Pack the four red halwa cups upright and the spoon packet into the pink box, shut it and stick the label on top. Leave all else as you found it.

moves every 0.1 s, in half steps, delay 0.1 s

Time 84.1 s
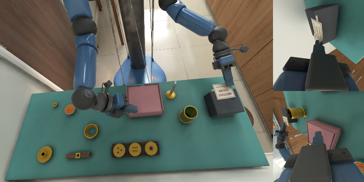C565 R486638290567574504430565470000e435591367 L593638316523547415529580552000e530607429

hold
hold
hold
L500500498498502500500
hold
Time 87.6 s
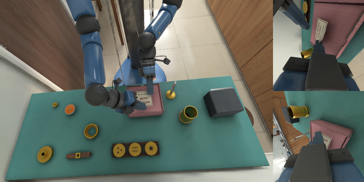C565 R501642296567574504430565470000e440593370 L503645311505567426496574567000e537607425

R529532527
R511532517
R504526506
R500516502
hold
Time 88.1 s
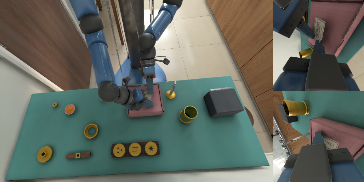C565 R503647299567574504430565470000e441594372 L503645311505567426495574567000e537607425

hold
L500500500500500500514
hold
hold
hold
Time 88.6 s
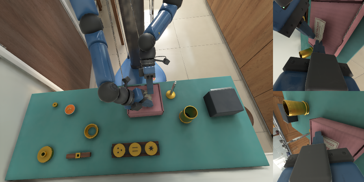C565 R503647299567574504431565470000e441594372 L503645311505567426495574567001e537607425

hold
hold
L500500500
L502494506
L507490512
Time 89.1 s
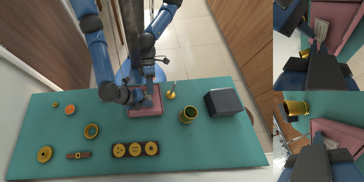C565 R503647299567574504431565470000e441594372 L503644312505567426495574567014e537607426

L526492509
L544498500
L541502478
L530510463
L517520471
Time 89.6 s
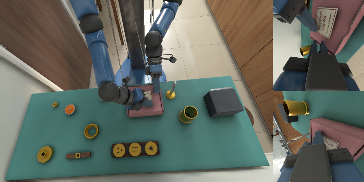C565 R503647299567574504430565470000e441594372 L511644310504567426495574567014e537607427

R498512500 L507526488
R486510497 L500520498
R470508495
R456508492
R448510492
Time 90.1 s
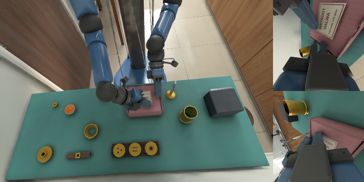C565 R498647298568573504431566470000e439594372 L512646308504566425495575566013e537607427

R448510494
R452508498
R466498505
R483488511
R499492524
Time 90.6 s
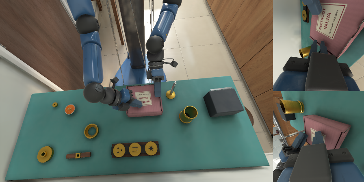C565 R490645299568574504430565470000e436596375 L511646308504566425496575566013e537607427

R507506532
R507514522
R508514506
R520510501
R534506499
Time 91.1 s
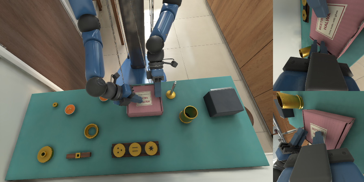C565 R492647304567574504430565470000e436598379 L512646308505566425496575566013e537607427

R546508502
R548508502
R546508504
R544506504
R530496507
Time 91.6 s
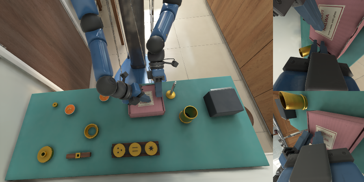C565 R503647305566575504430564470000e440597378 L512646308505566425496575566013e537607427

R513486515
R497490524
R491504532
R493514522
R494516506
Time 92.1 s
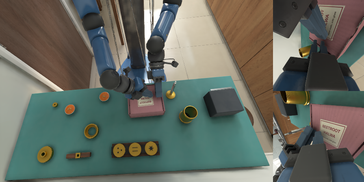C565 R503647311567574504430565470000e439600384 L512646308505566425496575566013e537607427

R482512497
R464508494
R452510496
R448510496
R448510496 L502510502
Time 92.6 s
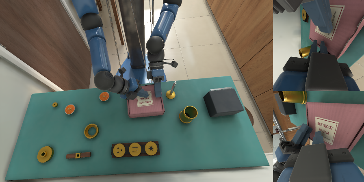C565 R496647311568573504431566470000e436601386 L512646308504566425495575566013e537607427

R452510496
R468510497
hold
hold
hold
R482486499 L504488502
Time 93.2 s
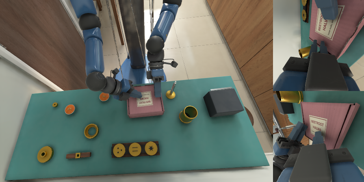C565 R490647310568573504431566470000e434601386 L511646308504566425495575566013e537607427

R472466499500502506540 L506464502504500498540
R464458496498510508540 L504436498502500498540
R456462496496520510540 L506420500500500500540
R450466494493526512540 L508418502500500500540
R448468492495528514540 L510426502500500500540
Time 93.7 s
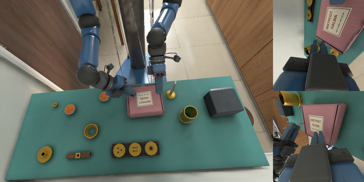C565 R481639310563578495424560477020e431603392 L513632308504567426495574567021e536607425

R450472492495528514529 L508442500500500500528
R454476492495526512500 L504460498
R464482492496520510500 L502480498
R476486495498514506500
R488492497500508504500
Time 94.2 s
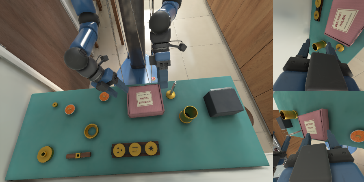C565 R469632308551583478414551493057e430605397 L514620308504567426496574567056e536607423

R496498500500502502500
hold
hold
hold
hold
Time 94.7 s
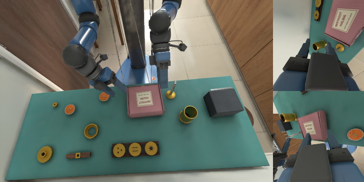C565 R468631307550584477413550495057e430605397 L514620308504567426496574567056e536607423

hold
hold
hold
hold
hold
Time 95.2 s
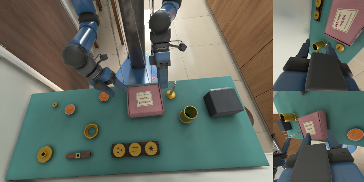C565 R468631307550584477414550495057e430605397 L514620308504567426496574567056e536607423

done
